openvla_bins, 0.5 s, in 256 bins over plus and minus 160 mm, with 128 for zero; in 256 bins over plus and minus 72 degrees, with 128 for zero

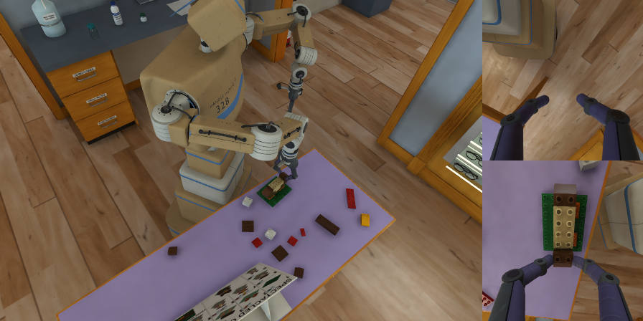R 183 60 1278, -2 60 80, -69 -59 42, 25, tips 0 -21 145, 0 21 145. L 249 -258 1512, -2 60 80, 27 -77 58, 43, tips 0 31 146, 0 -29 147. Base. Camera 1861, 2 -60 -80

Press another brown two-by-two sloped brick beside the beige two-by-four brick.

126 132 130 128 127 127 20 128 128 128 128 128 128 128 128 128 128 128 128 89 128 128 128 128 128 128 128 128 128
